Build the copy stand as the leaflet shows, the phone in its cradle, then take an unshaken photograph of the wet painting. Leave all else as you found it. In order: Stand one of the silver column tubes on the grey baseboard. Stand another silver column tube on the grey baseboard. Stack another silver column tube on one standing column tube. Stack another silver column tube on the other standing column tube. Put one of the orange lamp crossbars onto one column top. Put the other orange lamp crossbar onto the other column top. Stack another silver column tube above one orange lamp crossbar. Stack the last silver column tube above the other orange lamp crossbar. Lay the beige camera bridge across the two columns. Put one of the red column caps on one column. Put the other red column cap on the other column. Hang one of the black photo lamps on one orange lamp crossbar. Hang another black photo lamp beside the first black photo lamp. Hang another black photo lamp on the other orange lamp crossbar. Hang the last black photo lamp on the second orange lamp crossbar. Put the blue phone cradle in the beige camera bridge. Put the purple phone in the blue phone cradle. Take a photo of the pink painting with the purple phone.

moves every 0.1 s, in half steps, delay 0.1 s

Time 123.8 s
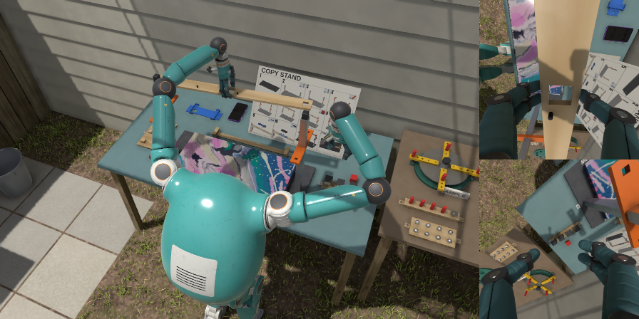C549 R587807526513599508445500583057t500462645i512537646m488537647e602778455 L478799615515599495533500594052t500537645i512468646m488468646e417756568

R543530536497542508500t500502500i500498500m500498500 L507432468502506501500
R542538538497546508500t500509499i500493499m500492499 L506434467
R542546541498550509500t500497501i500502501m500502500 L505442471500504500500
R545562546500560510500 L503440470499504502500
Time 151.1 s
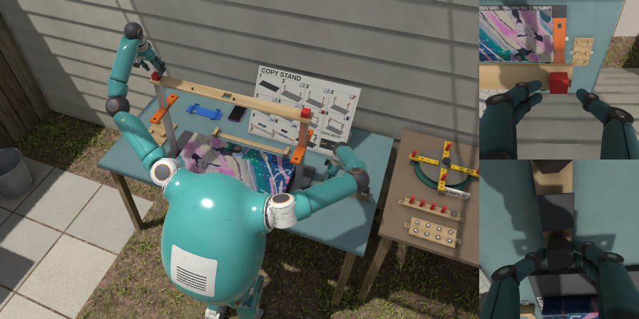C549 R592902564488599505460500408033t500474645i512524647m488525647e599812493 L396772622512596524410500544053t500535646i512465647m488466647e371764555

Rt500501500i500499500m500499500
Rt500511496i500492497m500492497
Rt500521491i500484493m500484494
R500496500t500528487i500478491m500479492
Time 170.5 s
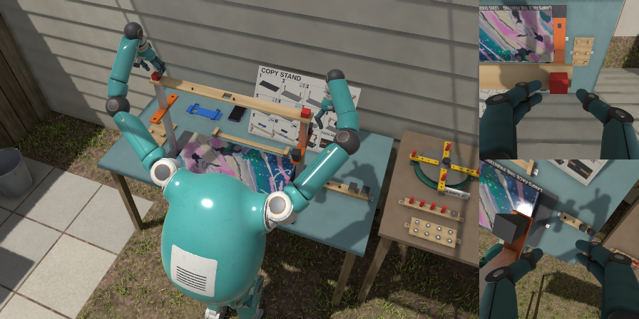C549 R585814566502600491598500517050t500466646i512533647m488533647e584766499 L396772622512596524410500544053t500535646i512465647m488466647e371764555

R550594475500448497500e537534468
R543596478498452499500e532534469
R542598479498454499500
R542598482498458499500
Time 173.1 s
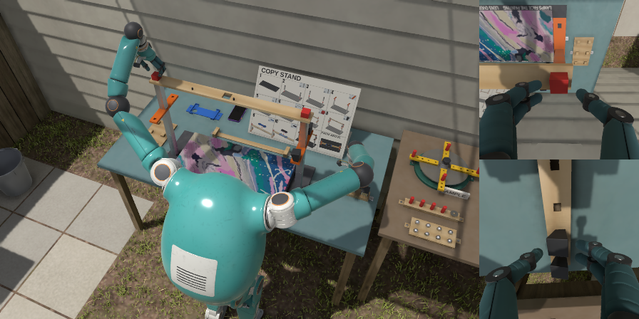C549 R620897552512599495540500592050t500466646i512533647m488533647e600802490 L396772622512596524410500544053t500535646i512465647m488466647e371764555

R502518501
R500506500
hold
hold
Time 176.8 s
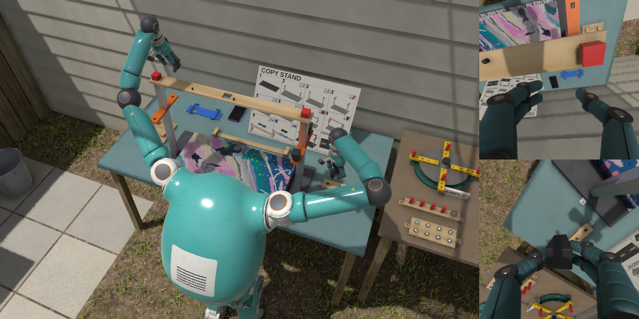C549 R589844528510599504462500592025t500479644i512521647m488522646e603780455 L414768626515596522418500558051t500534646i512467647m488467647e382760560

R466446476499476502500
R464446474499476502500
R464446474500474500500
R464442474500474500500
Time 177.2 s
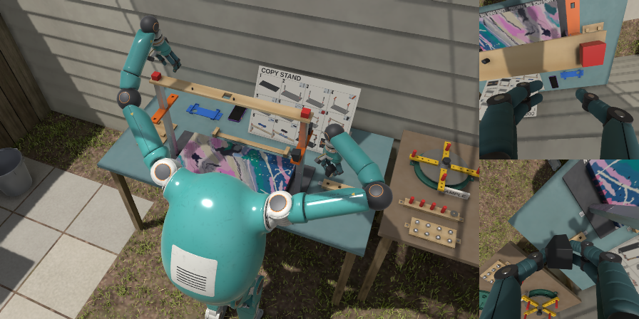C549 R582834524509599506447500585025t500479644i512521647m488522646e602779450 L414768626515596522418500558051t500534646i512467647m488467647e382760560

R463442473499474502500
R466446476499476502500
R473456479497480500500
R483470486497486500500
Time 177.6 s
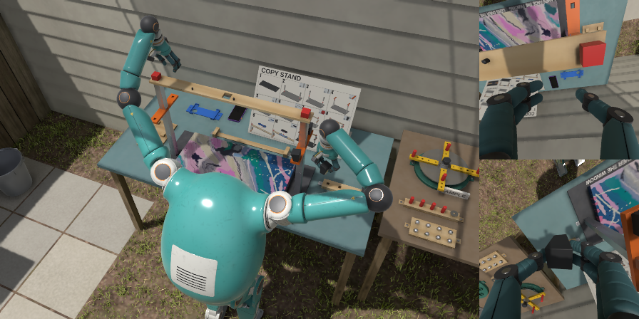C549 R574821518508599508431500572025t500479644i512521647m488522646e601777447 L414768626515596522418500558051t500534646i512467647m488467647e382760560

R492486494
hold
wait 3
B500499499
B500497498
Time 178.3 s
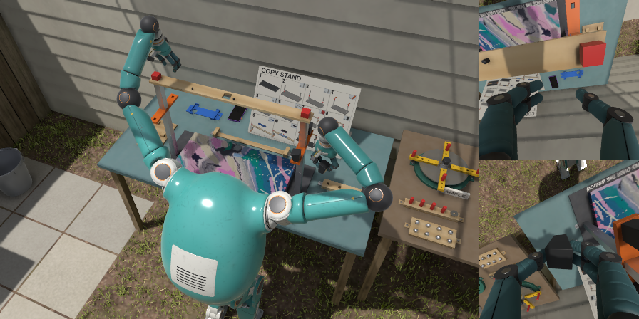C549 R572818516507600507428500569025t500479644i512521647m488522646e601776447 L414768626515596522418500558051t500534646i512467647m488467647e382760560

R500500500 B500494496
B500491494
B500487491
B499484489
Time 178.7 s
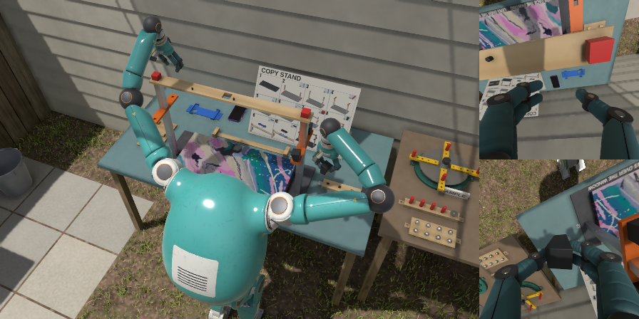C549 R574818515507600507428501570025t500479644i512521647m488522646e603776445 L417769626515596522419500559051t500534646i512467647m488467647e385760560

B499481487
B499479485
B499476483
B499473481
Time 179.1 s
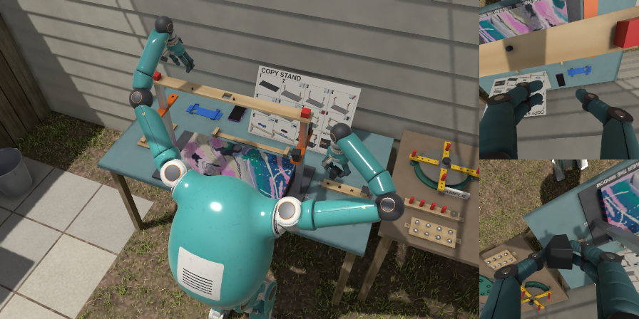C549 R582818508507600506431501572025t500479644i512521647m488522646e609776436 L429768624516596521421500561051t500534646i512467647m488467647e396760560

B499471480
B499469479
Rt500524490m500478491 B498467477
B498465475
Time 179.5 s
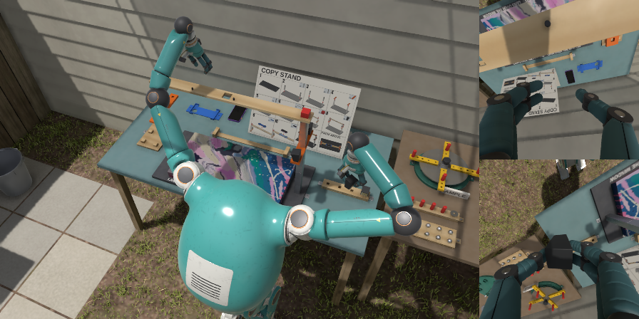C549 R597818494508600506436500576025t500479644i512521647m488522646e618776422 L452768620517596520425500566051t500534646i512467647m488467647e413760559

B498463474
B498462474
B498461474
B498461473
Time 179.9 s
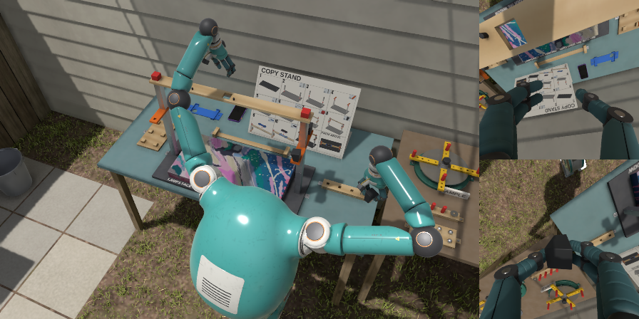C549 R613818477508600505442500581025t500479645i512521647m488521646e628776403 L478769613519596519430500572051t500534646i512467647m488467647e434760555

B498461472
B498461472
B498460473
B498460473
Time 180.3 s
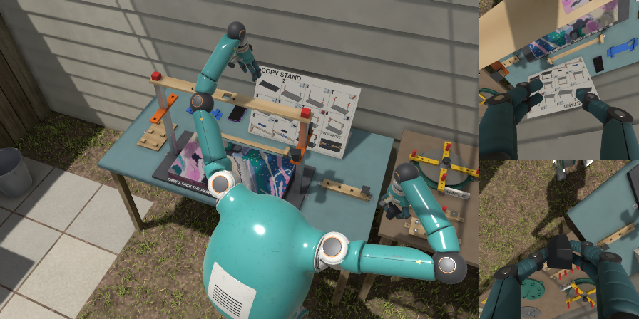C549 R629818457509600505448500586025t500479645i512521647m488521646e638776383 L505768604520596517437500577051t500534646i512467647m488467647e457760550

B498461473
B498462473
B498464475
B498465476
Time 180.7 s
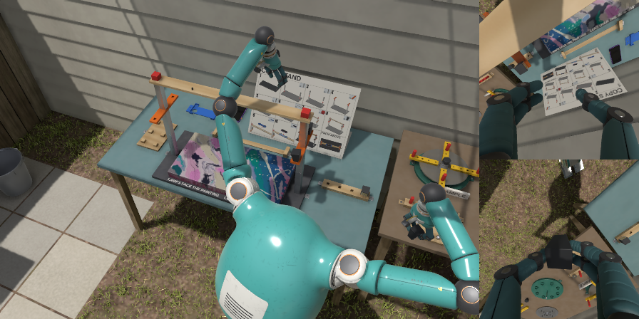C549 R643818436509600504456500590025t500479645i512521647m488521646e646776361 L531768593522596516443500582051t500534646i512467647m488467647e479760542

B498467477
B499468478
B499470479
B499473481
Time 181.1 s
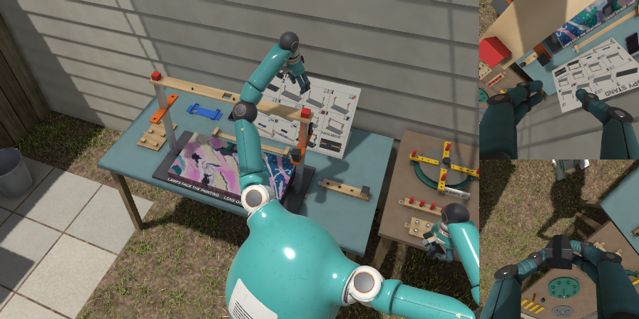C549 R653818417509600503462500592025t500479645i512521647m488521646e651776342 L553768581523596514449500586051t500534646i512467647m488467647e497760535

B499476483
B499478485
B499480486
B499483488
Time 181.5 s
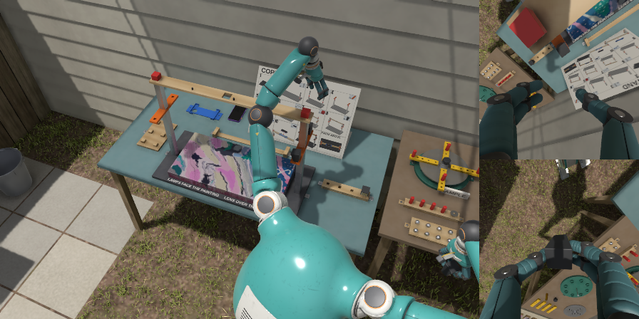C549 R659818404509600503466500594025t500479645i512521647m488521646e654776328 L567768573523596513453499588051t500534646i512467647m488467647e511760528

B500487491
B500490493
B500493495
hold
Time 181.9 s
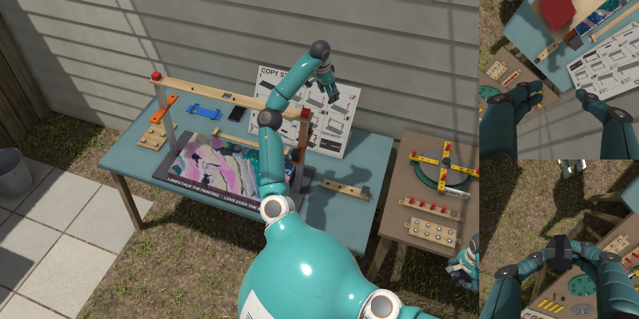C549 R664818394509600503470500595025t500479645i512521647m488521646e656776320 L577768566524596512456499590051t500534646i512467647m488467647e518760524

hold
hold
hold
hold
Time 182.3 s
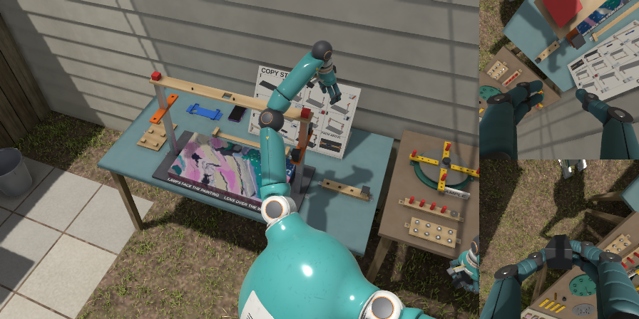C549 R664818393509600502470500595025t500479645i512521647m488521646e656776319 L578768566524596512457500590051t500534646i512467647m488467647e519760524

hold
L512494484499514502500
L526490467498530506500
L545490449498546509500e537478486
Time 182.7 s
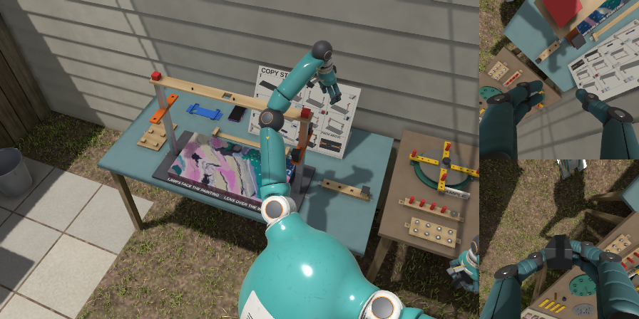C549 R664818393509600502470500595025t500479645i512521647m488521646e656776319 L579768565524596512457500590051t500534646i512467647m488467647e520760524

L558494436497560510500e542474479
Ri500477490 L564508431498568509500e542480485
L566524435500572510500
L562538447501568508500
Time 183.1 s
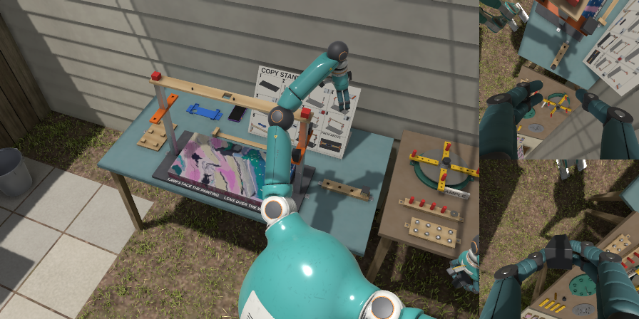C549 R664818393509600502470500595025t500479645i512521647m488521646e656776319 L590767551519598500500500600051t500534646i512467647m488467647e528755520

L556544458501562506500
L546544467500552503500
L540544475500546503500
L546556477502552501500
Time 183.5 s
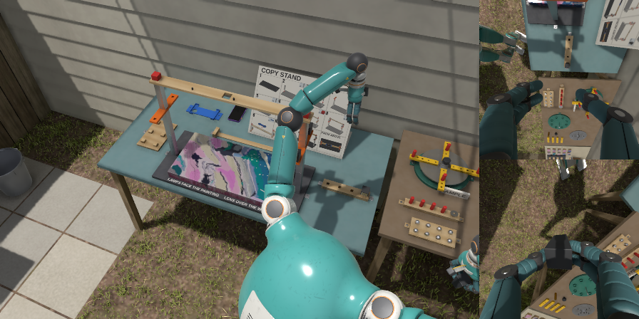C549 R664818393509600502470501595025t500479645i512521646m488521646e656776319 L602776542513599494545500589051t500534646i512467647m488467647e536758521

L553572478502562501500
L559586483502570501500
L558592487502574501500
L556596493500576500500e548536504
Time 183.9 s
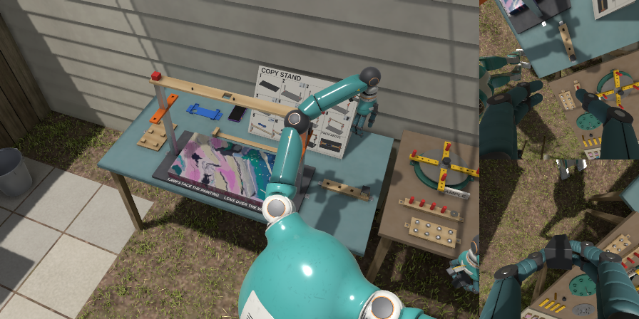C549 R664818393509600502470500595025t500479645i512521646m488521646e656776319 L613791537508599490579500561051t500534646i512467647m488467647e543764523

L555596498498578499500
L553596504498578499500
L549596508498578499500
L544594512497578500500
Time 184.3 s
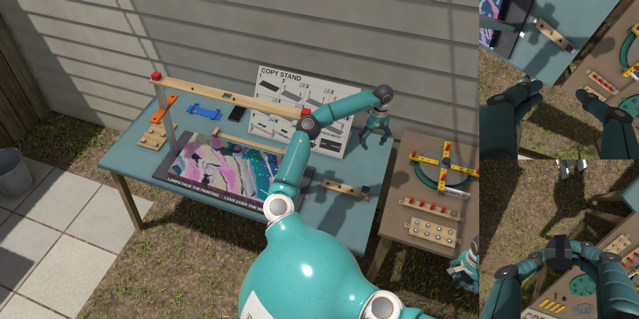C549 R664818393509600502470500595025t500479645i512521646m488521646e656776319 L625812536501599487600500509051t500534646i512467647m488467647e555773523

L542592515497578500500
L538590517497578500500
L532588517499578502500
L528586519500578500500
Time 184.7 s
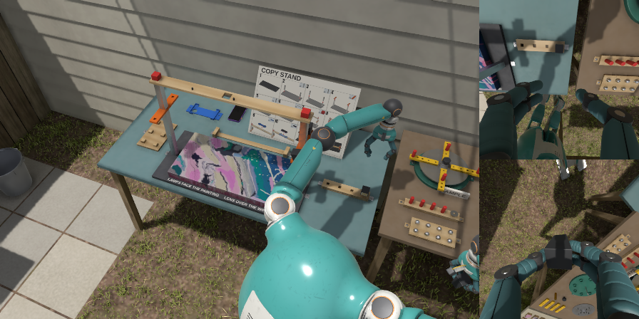C549 R664818393509600502470501595025t500479645i512521646m488521646e656776319 L634832539493599486588500453051t500534646i512467647m488467647e569785519

L522586520500578500500
L518586519499578502500
L512588517500578500500
L506590515500578500500
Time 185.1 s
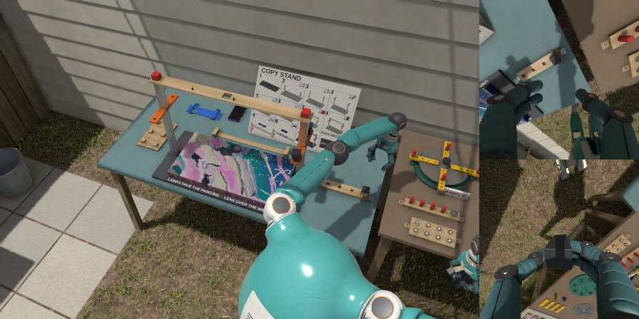C549 R664818393510600502470501595025t500479645i512521646m488521646e656776319 L638850543485599492549500413051t500534646i512467647m488467647e583797511

L499588517501574498500
L497578510501562498500
L492568507500550497500
L486568502500546497500
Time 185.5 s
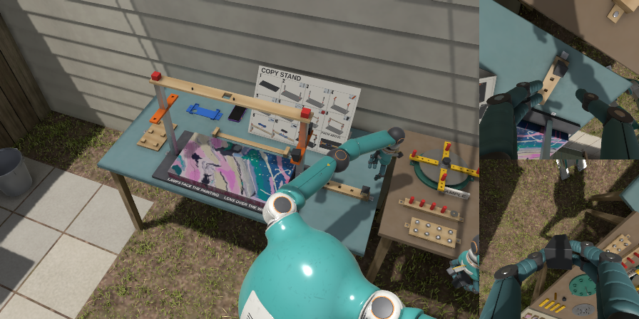C549 R664818393509600502470500595025t500479645i512521646m488521646e656776319 L638869547484599500498500400051t500534646i512467647m488467647e582805512

L482572501500544497500
L483564499498538496500
L488550499498528496500
L493526499500516497500
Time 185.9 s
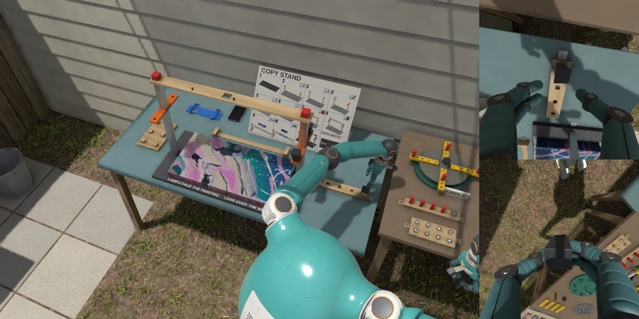C549 R664818393509600502470500595025t500479645i512521646m488521646e656776319 L635884546487599505467500406051t500534646i512467647m488467647e574810519

hold
hold
hold
hold
L502516497
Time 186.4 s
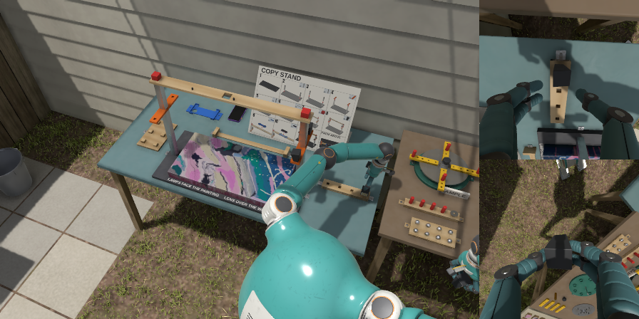C549 R664818393509600502470500595025t500479645i512521646m488521646e656776319 L634887546488599505460500408051t500534646i512467647m488467647e572812521

L502534494
L501550496500502500500
L501554498
L501550498
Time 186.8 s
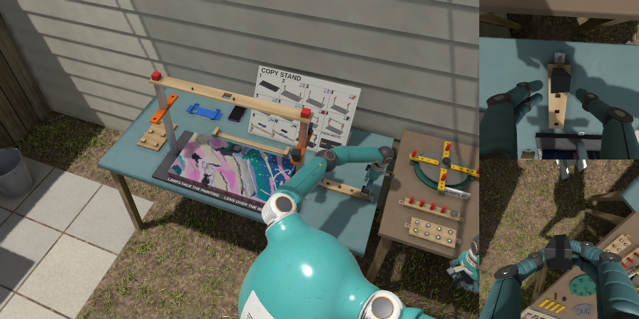C549 R664818393509600502470500595025t500479645i512521646m488521646e656776319 L635893546488599505460500408051t500534646i512467647m488467647e573815519

L500536500
L500520500500500500500
hold
hold
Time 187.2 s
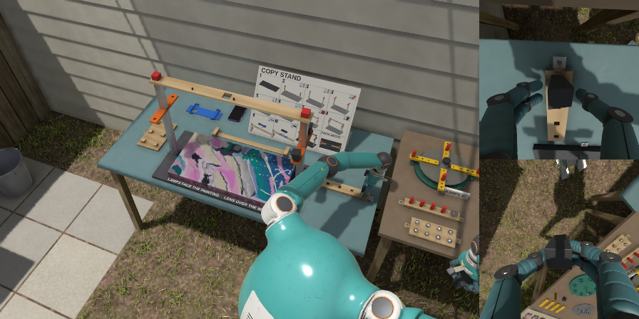C549 R664818393509600502470501595025t500479645i512521646m488521646e656776319 L635901546488599505459500409051t500534646i512467647m488467647e575820517

hold
Lt500495500i500506500m500506500
hold
Lt500495500i500506500m500506500
Rt500524490i500477490m500477490 Lt500494500i500506500m500506500
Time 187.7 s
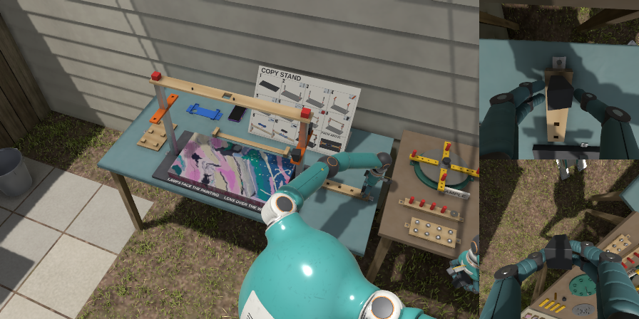C549 R664818393509600502470500595025t500479645i512521646m488521646e656776319 L635901545488599505459500409044t500531646i512471647m488470647e575821517

Lt500494500i500506500m500506500
Lt500494500i500506500m500506500
Lt500494500i500506500m500506500
Lt500499500i500501500m500506500
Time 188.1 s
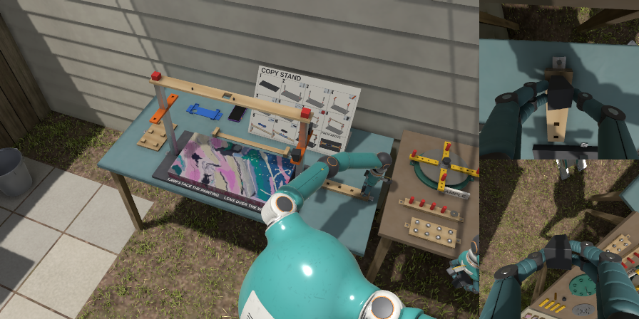C549 R664818393509600502470500595025t500478645i512520646m488521646e656776319 L635901545488599505459500409031t500525646i512477647m488477647e575820517

Lt500494498i500505498m500505498
Lt500483493i500513495m500512495
Lt500473488i500520492m500519492
Lt500472487i500521491m500521491
L500486500i500522492
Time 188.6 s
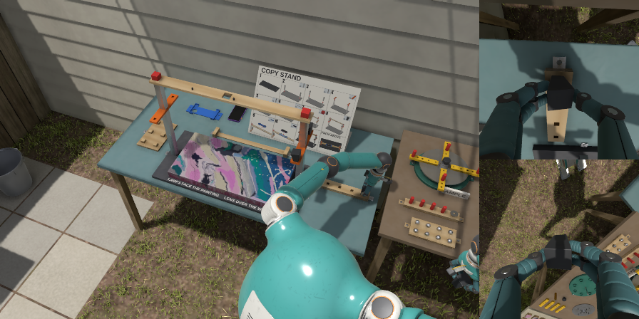C549 R664818393509600502470500595025t500478645i512520646m488521646e656776319 L635901546488599505459500409026t500522645i512479646m488479647e575820517

L500464497t500474489
L504438485498496499500
L506420467498490496500m500521492
L510410449499484494500e477432523
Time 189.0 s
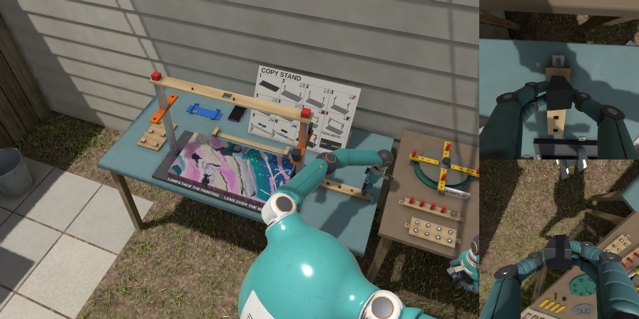C549 R664818393509600502470500595025t500478645i512520646m488521646e656776319 L635894544489599505460500408026t500522645i512479646m488479646e574816519

L511408440498480493500
L513412434497478495500
L513416431497476495500
L516416428498476493500
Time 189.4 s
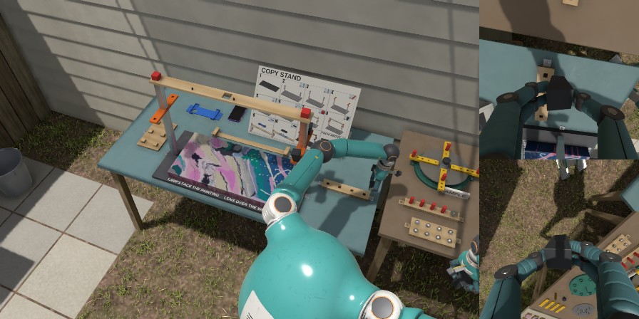C549 R664818393509600502470500595025t500478645i512520646m488521646e656776319 L637877534492600503471501404026t500522645i512479646m488479646e569802523

L516416428498474493500
L516418424498470493500
L515422423498466493500
L510422422499464494500
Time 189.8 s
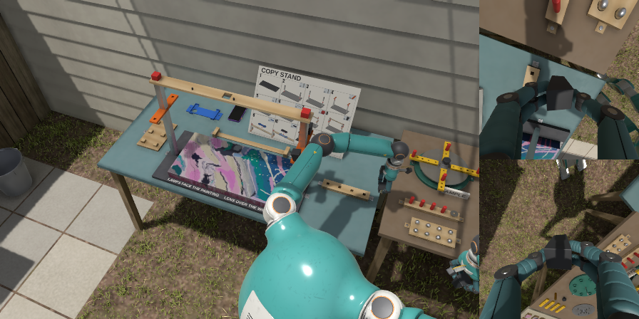C549 R664818393509600502470501595025t500478645i512520646m488521646e656776319 L641857516497600500493500400026t500522645i512479646m488479646e568792522

L503422421501460496500e505446481
L493426431500458497500
L480436448498460499500
L462442470499466502500
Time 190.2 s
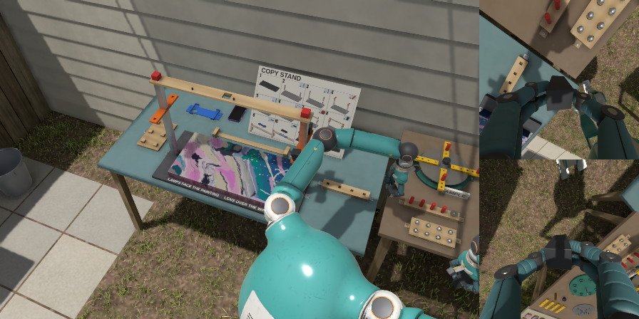C549 R664818393509600502470501595025t500478645i512520646m488521646e656776319 L642843502501600501517500402026t500522645i512479646m488479646e569782519

L444444487499472502500
L428446502498476503500
L413446513498482503500
L404450522498486503500
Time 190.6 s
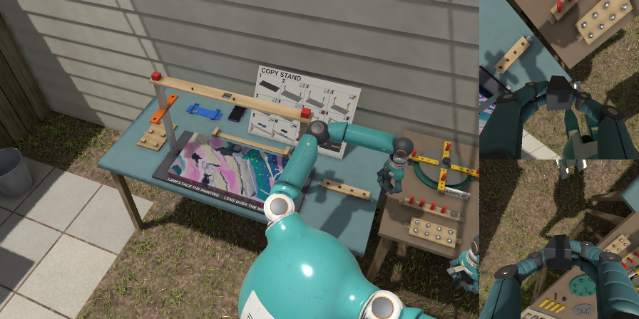C549 R664818393509600503470500595025t500478645i512520646m488521646e656776319 L630829496500600500542500409026t500522645i512479646m488479646e560774521

L402454525498490503500e412478525
L400458523498492503500e408480520
L399462522498492503500e406486516
L396466520499492504500
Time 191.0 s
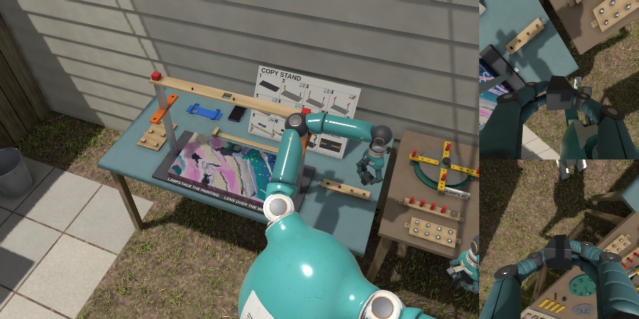C549 R664818393509600503470500595025t500478645i512520646m488521646e656776319 L609819501499600499550499413026t500522645i512479647m488479646e541770527

L394468519500492503500
L395474514500492500500
L391480509500492500500
L392486504500490500500
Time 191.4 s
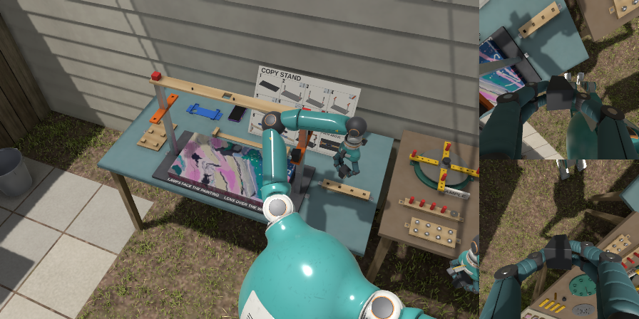C549 R664818393509600503470500595025t500478645i512520646m488521646e656776319 L587812505498600498555500417026t500522645i512479647m488479646e519770529

L396492500500490500500
L408498497500490500500
L432500495500492500500
L461500498
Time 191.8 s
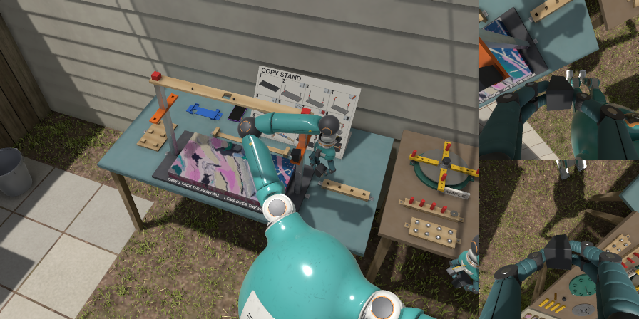C549 R664818393509600503470500595025t500478645i512520646m488521646e656776319 L567810505499600499560499420026t500522645i512479647m488479646e497774526

L486500499500498503500
hold
hold
L500500500
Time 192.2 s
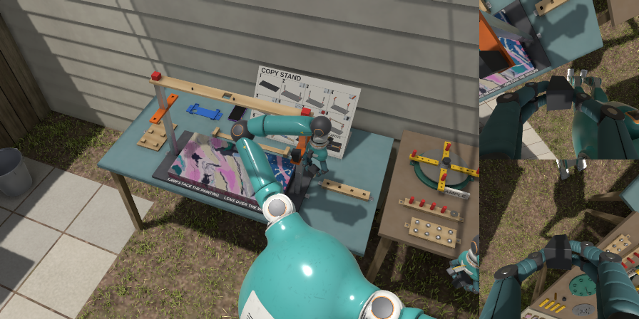C549 R664818393509600502470500595025t500478645i512520646m488521646e656776319 L560810504499600499563500422026t500522645i512479647m488479646e493776525

B500501500
B499503501
B498506502
B497510503
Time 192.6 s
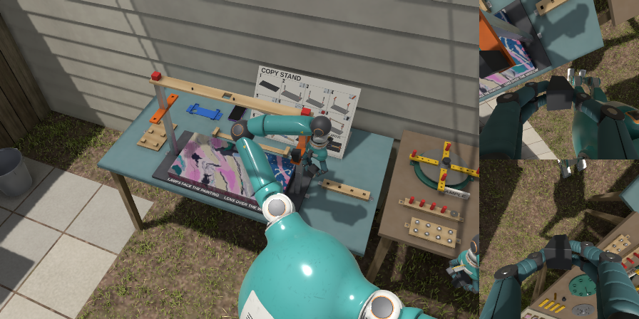C549 R664818394509600503470500595025t500478645i512520646m488521646e655776319 L559810505498600499563500422026t500522645i512479647m488479646e492775526

B496513505
B494516506
B493519507
B493522507
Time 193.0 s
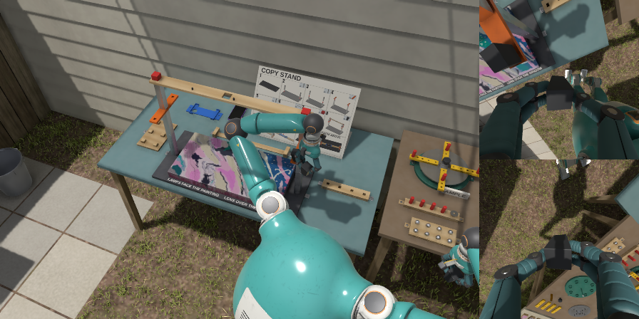C549 R658818399509600503468500595025t500478645i512520646m488521646e652776324 L552810508498600499564500423026t500522645i512479647m488479646e486775528

B492524508
B491527509
B490529510
B490531511
